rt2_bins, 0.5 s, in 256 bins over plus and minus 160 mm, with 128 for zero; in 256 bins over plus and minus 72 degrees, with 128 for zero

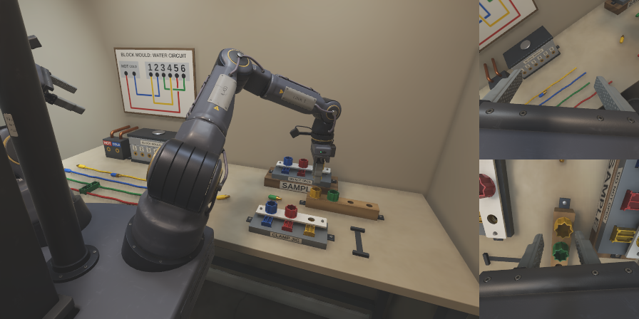R 473 -486 120, 0 0 -100, 100 3 0, 47. L 313 239 368, 74 -37 -56, -63 -69 -37, 110. Base. Camera -327 -375 491, 91 17 -38, 19 -98 2

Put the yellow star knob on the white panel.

0 133 122 114 128 128 146 146 128 128 128 128 128 128 0 128 128 128
